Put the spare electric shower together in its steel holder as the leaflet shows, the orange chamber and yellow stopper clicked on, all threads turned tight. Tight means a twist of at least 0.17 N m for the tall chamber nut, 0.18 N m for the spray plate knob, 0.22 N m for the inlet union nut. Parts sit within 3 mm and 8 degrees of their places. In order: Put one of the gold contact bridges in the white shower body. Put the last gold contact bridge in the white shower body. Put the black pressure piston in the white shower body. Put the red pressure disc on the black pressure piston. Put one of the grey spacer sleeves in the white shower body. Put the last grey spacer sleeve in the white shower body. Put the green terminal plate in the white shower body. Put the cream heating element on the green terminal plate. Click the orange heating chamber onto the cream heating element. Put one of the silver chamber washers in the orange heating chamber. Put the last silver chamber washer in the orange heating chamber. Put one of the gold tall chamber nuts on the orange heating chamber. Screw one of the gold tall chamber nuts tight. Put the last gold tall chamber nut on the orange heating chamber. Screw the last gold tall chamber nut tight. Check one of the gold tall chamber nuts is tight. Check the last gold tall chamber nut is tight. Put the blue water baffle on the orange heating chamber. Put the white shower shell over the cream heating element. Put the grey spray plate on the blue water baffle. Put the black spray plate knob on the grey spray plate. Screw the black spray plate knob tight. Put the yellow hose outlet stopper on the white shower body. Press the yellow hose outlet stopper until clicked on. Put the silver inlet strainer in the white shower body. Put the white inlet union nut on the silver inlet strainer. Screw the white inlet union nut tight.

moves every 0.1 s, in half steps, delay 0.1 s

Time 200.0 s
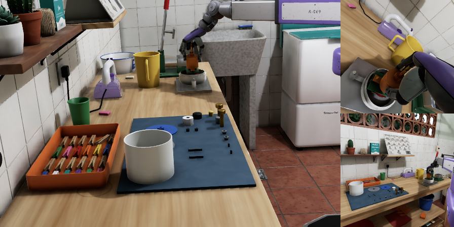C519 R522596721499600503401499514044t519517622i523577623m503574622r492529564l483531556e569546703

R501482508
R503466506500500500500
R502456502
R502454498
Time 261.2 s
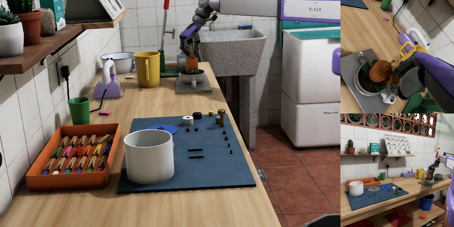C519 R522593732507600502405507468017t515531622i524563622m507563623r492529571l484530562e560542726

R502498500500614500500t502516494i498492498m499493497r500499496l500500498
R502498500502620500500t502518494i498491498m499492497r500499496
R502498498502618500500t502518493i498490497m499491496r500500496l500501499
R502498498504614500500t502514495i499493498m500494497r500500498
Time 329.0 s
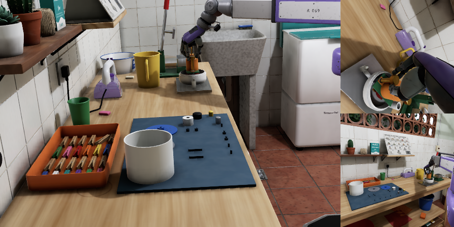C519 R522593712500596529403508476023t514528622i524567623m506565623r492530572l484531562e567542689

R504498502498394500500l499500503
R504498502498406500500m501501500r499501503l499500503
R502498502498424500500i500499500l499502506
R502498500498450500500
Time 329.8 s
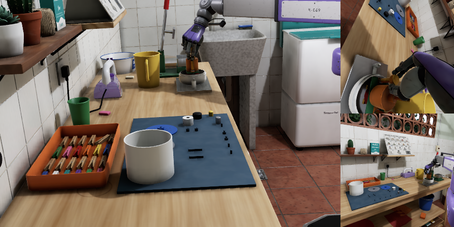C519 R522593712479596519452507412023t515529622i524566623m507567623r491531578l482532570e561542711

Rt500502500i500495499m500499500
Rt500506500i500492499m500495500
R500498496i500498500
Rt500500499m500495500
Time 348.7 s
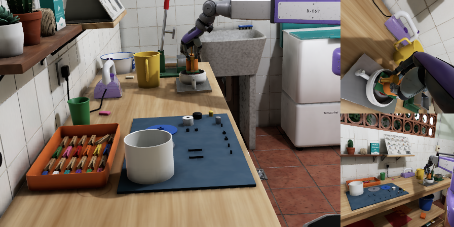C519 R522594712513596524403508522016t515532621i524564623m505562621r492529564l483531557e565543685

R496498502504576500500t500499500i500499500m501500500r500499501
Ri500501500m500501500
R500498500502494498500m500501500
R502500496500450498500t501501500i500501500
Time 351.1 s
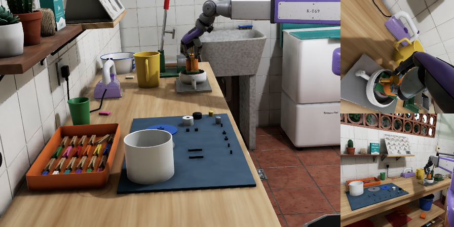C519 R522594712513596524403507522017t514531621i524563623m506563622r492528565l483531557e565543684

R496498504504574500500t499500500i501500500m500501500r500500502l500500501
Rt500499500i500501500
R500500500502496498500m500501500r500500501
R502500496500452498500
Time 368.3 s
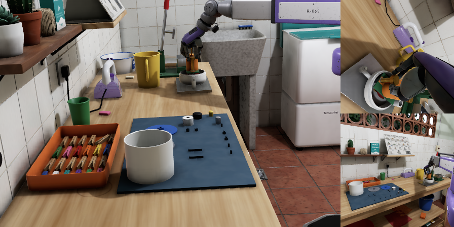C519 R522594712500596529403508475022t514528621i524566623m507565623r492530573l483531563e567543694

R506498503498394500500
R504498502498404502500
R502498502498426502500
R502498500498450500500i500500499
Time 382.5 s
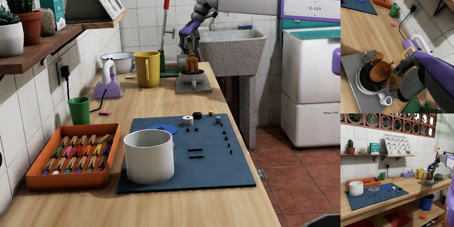C519 R522592732506600504414507450030t515525622i524570623m506571623r492532578l482532570e558540729

R500516498500500500500
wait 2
Rt500502500m500499500
Rt500505500i500497500m500496500
hold
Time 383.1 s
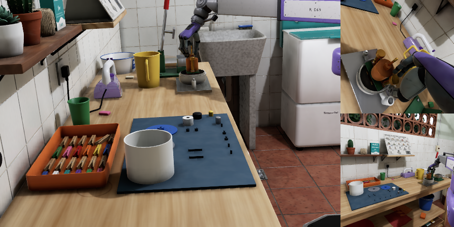C519 R522594732506600504414507450029t515526622i524570623m506570623r492532578l482532570e558542729

Rt500505500i500497500m500496500
Rt500504500i500497500m500496500
Rt500499500i500497500m500496500
Ri500497500m500496500
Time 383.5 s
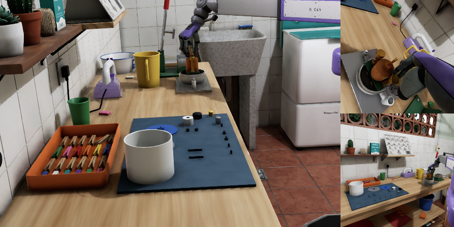C519 R522594732506600504414507450020t515530622i524566623m506565623r492532578l482532570e558542729

Ri500497500m500496500
Ri500496500m500501500
Rt500502500i500499500m501500500
R502500498t501508498i499498500m500497499r500499499l501500499
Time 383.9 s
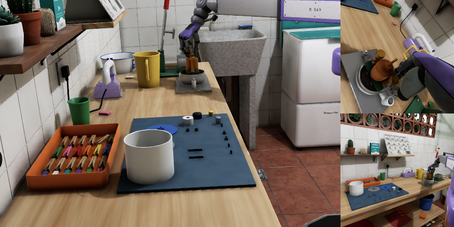C519 R521594732506600504414507450020t515529622i524564623m507563623r492532578l482532570e558542729

Rt501512497i499496499m500494498r500499496l502499496
R502498498500504500500t501512496i499494498m499493497
R500498498500522500500t502512496r500499496l502499496
R500498498500546500500r500499496l501499496
R502498498500578500500m500494498r500499496l501499496
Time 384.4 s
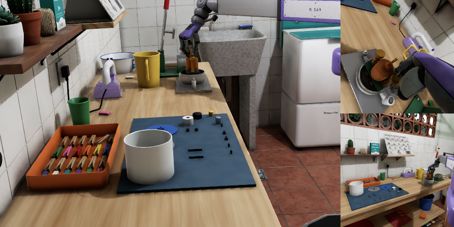C519 R522594732506600503410507458017t514531622i524563622m506562622r492530574l483531565e560542727

R502498498500602498500t503513496i498494499m500494498r500499496l501499496
R502498498502614500500t505515495i498492499m500493498r500499496l501500497
R502498498502618500500t506516495i498491498m500491497r500499496l501500497
R502498496502618500500t508515495i498490497m500492497r500499496
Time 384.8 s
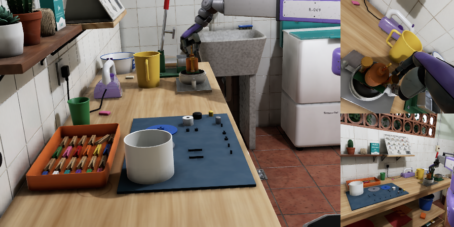C519 R522594733507600498403507524015t510532621i524564623m506561622r492529570l484530560e564542711

R500498496502616500500i498489497r500499496l500500498
R501498494504596500500t511514495m500495497r500500496l500501499
R499496494504572500500
R497496492502542498500t513512496i498489497m500499500r500500497l500501499
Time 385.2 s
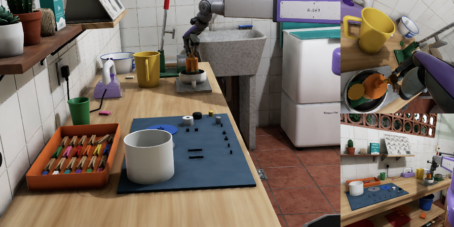C519 R523594733504600494442507581009t508536620i524563623m506556620r492528566l483530557e559542699

hold
Rt514511496i498488497r499500497
R493498491500500500500t515512496
hold
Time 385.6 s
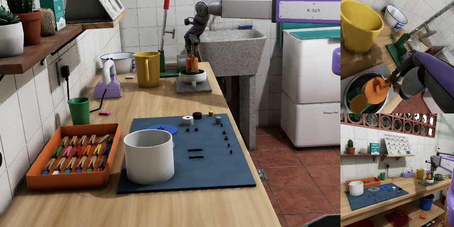C519 R523594733503600494453507588008t508536620i523563623m506556621r492528564l483531556e557542698

Rt508506498i499494498r500500499
Rt500501500i500500499r501500500
Rt500499500i500501500m500501500
R495498493
Rt502499500i500501500m500501500
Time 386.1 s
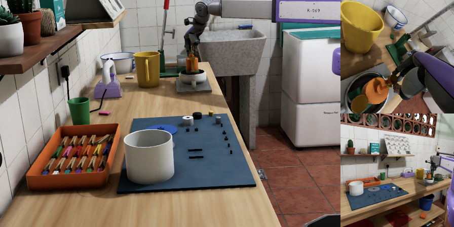C519 R523594733503600494453507588011t506534620i523565623m506556621r493528564l483531556e557542698

Rm500501500r499500500
Rt502496500i500504500m500505500r499500501l500500501
Rt506493500i500505500m501509500r499500505l500500502
Rt509493501i500503500m501511501r499501509l499500507
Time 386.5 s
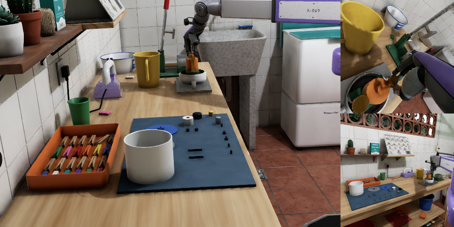C519 R522594733503600494453507588019t507530621i523567623m506561621r492528565l483531557e557542697

Rt507496501r500501506l500501510
R500498498500490500500t503500501i500499500m500502501r500502508l500501507
R500498498500472500500r500501503l500501504
R500498498500448500500r500501503l500501502
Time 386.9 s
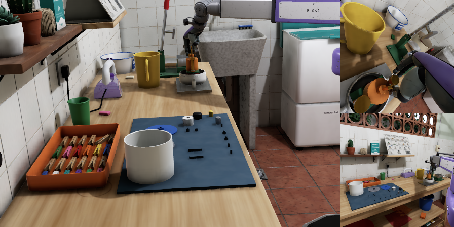C519 R522594732504600494449507586028t515526622i523569623m507570622r492530575l483532566e558542698

R500498498500424500500r500501502l500501505
R502498498500408500500
R500498498500402502500l500500503
R500498498498400502500
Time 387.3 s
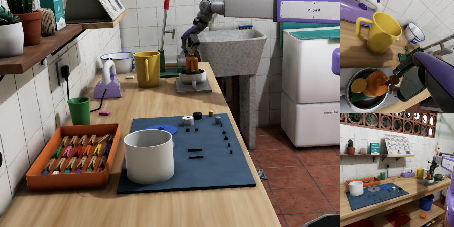C519 R522594732507600497413508549027t515527622i523568623m507569623r492531578l482533570e564542708

R500498498498402502500
R500496498498410502500
R500496500498428502500
R500498498498454500500
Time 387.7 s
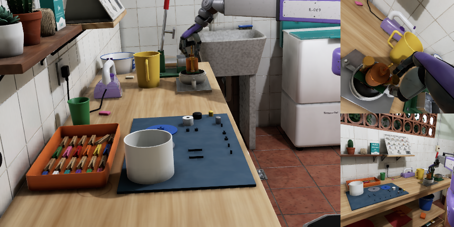C519 R522594732507600501401507488027t515527622i523568623m507569623r492531578l482532570e562542721

R502498498500478500500
R502498498
hold
hold
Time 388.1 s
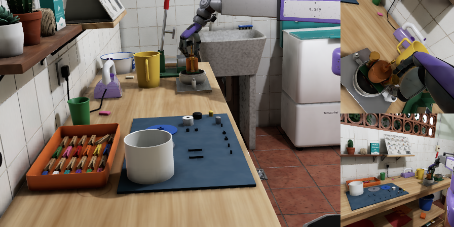C519 R522594732507600502404507473027t515527622i523568623m507569623r492531578l482532570e562542724

Rt500503500i500499500m500497500
Rt500504500i500497500m500496500
Rt500504500m500496500
Rt500504500i500497500m500496500
Rt500499500i500497500m500496500
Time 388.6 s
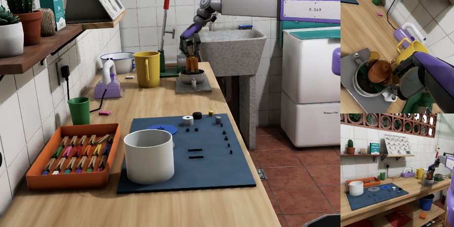C519 R522594732507600502404507474020t515530622i523566623m507565623r492531578l482532570e562542724

Ri500497500m500498500
Rt500502500i501500500m500499500
Rt501513496i499496499m499495498r500500498l500500499
Rt502524491i498490497m499489495r500499496l501499496
Rt503530487i498486496m499485493
R500498498500504500500t503525490i499488497m500487495r500499496l502499496
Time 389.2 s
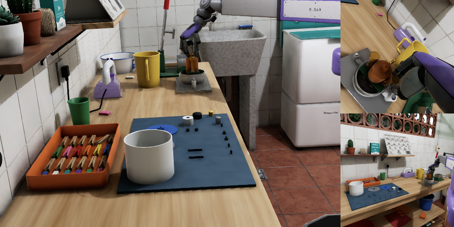C519 R522594732507600502404507474016t515532622i523563623m506562622r492531576l482532568e562542724

R500498498500514500500t502520492i499491497m500490496r500499496l502500496
R500498498500526500500i498491498r500499496l501500496
R500498498500538500500r500499496l501499496
R500498498500544500500r500499496l500499496
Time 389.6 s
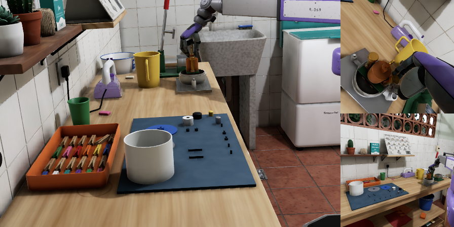C519 R522594732507600501401507485016t513532622i524563623m507563623r492529571l484531562e563542721

R500498500500548500500t505521491m499489495r500499496
R500498500500548500500t507524490i498489497m499487494r500499496l500500498
R500498500502548500500t509527488i498487496m499486494r500500496l500501498
R500498498502548500500t509528487i498486495
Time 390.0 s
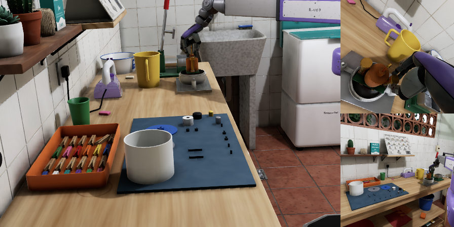C519 R522594732507600498402507517015t511532621i524563623m506561622r492528567l483530558e564542714

R500498498502550500500r500500497
R500498498500544498500t511528487i497487496r500500497
R498498496500534498500
R499498494500522500500
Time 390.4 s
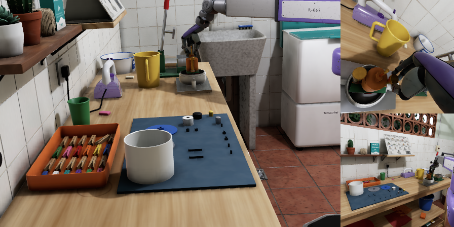C519 R522594733506600497410507543012t510533621i525563622m506559621r492528565l483531557e564542709

R499498494502512500500t513527487i497485496m500491496
hold
hold
Rt514527487i496484495m499493497
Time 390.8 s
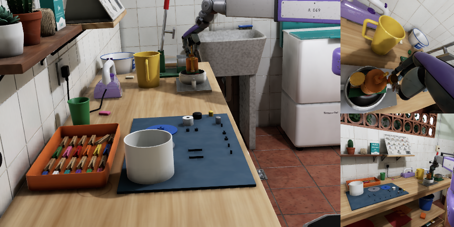C519 R522594733505600497415506553011t510534621i524563623m506558621r492528564l483531557e564542706

Rt511521491i497488496m499495497
Rt504507498i499496499m500498499r500500499
Rt500499500i501500500m501500500r500500501
Ri501501500m501501500r499500500
Rt501500500r500500499
Rt501500500i500501500m500501500r500500499
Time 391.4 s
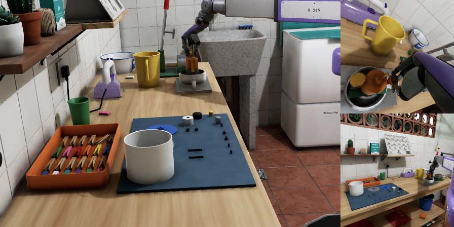C519 R522594733506600497415507553016t509531621i525564623m507560621r492528565l483531557e563542706

Rt502498499i500503500m500502499
Rt504493499i500507500m500507500r500500503l500500503
Rt506493500i499506500m500509501l500500504
Rt505495501i499503500m500509502r499502508l500500509
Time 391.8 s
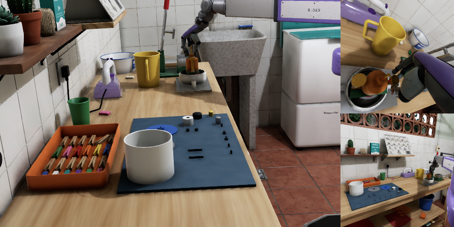C519 R522594732506600497415507553028t512525621i525570623m507567622r492528567l483531559e563542706

Rt502499501i499500500m500504501r499501506
Rt501501501m500500501l500501507
Rr500501503l500501506
Rr500501503
